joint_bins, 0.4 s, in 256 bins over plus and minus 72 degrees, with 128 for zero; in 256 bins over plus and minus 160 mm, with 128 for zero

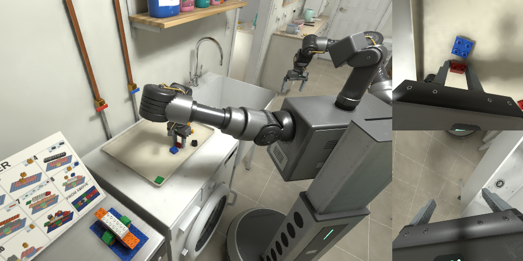R joints 120 16 -117 86 -75 30 156, 576 -173 142, 0 0 -100, 0 100 0, 110. L joints 2 108 -17 126 -68 6 82, 302 544 21, 0 0 -100, 67 74 0, 40. Torso joints 647. Base. Camera -460 598 733, 76 -14 -63, -15 -99 3

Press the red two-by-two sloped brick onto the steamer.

128 128 128 128 128 128 128 255 128 128 128 128 128 128 128 0 128 128 128 128
